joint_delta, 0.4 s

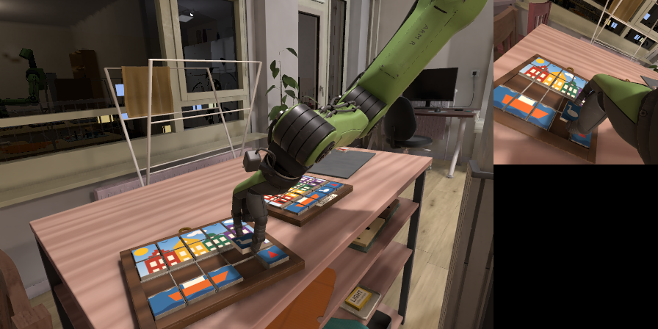R joints 4 35 92 -103 116, 401 -483 66, 17 -4 -98, -45 -89 -5, 25, tips 15 19 124, 15 74 125, 6 45 63, -10 42 56. Torso joints 851. Base. Camera 763 -232 335, -79 -54 -29, -55 84 -5

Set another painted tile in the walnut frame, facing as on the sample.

R498502501502501485t500511498i501488498m500500500r500499501 B500500541
